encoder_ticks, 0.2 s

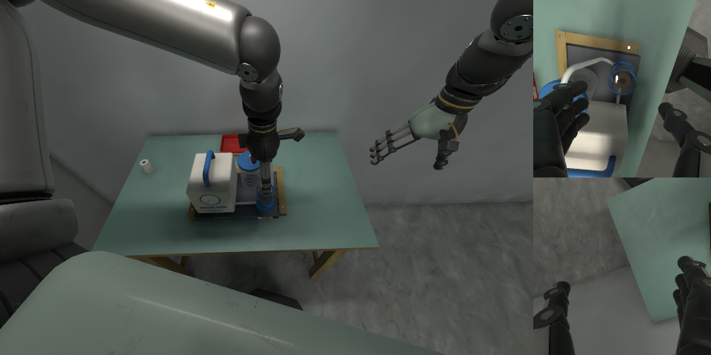R joints 134 35 -127 101 -74 32 60, 534 -238 259, 0 0 -100, 0 100 0, 126, tips 0 -75 145, 23 74 147, 0 74 147, -23 74 147. L joints 130 26 -119 120 -63 25 -159, 445 109 205, 0 0 -100, -94 -35 0, 87, tips 0 55 146, 23 -49 147, 0 -49 147, -23 -49 147. Torso joints 679. Base. Camera 127 17 618, 58 15 -80, 25 -97 0
3571,2444,602,3203,1204,2413,2725,126,0,-75,145,23,74,147,0,74,147,-23,74,147,3524,2344,689,3414,1328,2338,244,87,0,55,146,23,-49,147,0,-49,147,-23,-49,147,679,0,0,2048

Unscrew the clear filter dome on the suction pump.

3571,2444,602,3203,1204,2413,2726,126,0,-75,145,23,74,147,0,74,147,-23,74,147,3517,2343,689,3417,1333,2327,242,85,0,52,145,23,-49,147,0,-49,147,-23,-49,147,679,0,0,2048
